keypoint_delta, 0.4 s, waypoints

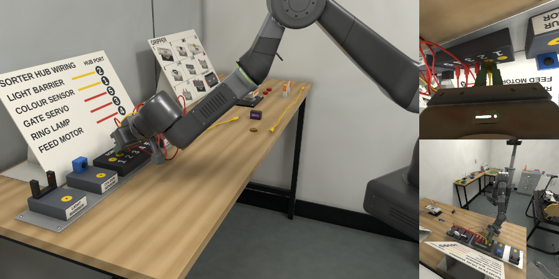R -234 404 903, -56 64 53, -68 0 -73, 11. Base. Camera 465, 0 39 92, 100 0 0

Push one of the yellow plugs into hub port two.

R500513501493502491508502507 B500500500
